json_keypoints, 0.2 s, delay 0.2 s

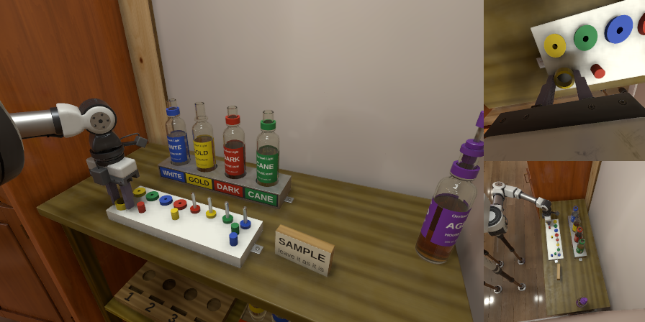R 544 210 44, 0 1 -100, 0 -100 -1, 36. Base. Camera 176 -319 457, 78 40 -48, 44 -90 -4
{"arm": {"points": [543.8, 209.3, 163.7, 544.0, 238.0, 43.9, 544.3, 182.4, 43.5]}, "base": [0.0, 0.0, 0.000]}

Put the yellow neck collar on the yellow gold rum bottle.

{"arm": {"points": [548.6, 207.4, 195.0, 548.9, 218.3, 75.1, 549.0, 198.4, 74.9]}, "base": [-0.2, -0.1, 0.000]}
